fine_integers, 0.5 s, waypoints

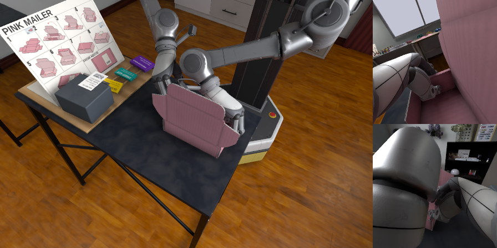R 625 -88 814, 10 59 -80, 99 6 16, 21, tips 16 33 134, 26 69 136, 7 70 136, -11 43 72. L 651 87 774, 29 26 -92, 5 -97 -26, 14, tips 16 -33 132, 25 -63 136, 7 -63 136, -11 -47 62. Base. Camera 1060 161 1308, -57 -28 -78, -52 85 7
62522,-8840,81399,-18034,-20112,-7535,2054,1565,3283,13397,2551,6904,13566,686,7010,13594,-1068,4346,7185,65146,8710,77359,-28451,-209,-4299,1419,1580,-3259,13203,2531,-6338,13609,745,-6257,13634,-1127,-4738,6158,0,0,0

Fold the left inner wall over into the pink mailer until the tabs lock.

62562,-8934,80127,-18064,-20025,-7253,2835,1564,2977,13503,2532,6854,13521,592,7897,14093,-1066,4347,7131,65219,9394,75949,-27846,-415,-4273,0,1779,-5958,12307,2207,-4629,12851,583,-4634,12698,-1084,-4635,6023,5,1,-2
